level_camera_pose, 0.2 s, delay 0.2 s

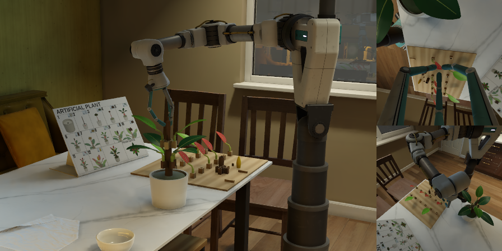R -76 451 2058, 21 97 13, -60 3 80, 16, tips 0 -15 200, 12 7 200, -12 7 199. Base. Camera 698, 0 22 98, 100 -1 0
R481613765521597513440503580016t500500500i500500500m500500500 B500500500

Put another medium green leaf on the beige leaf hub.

R484633784528595511445507583016
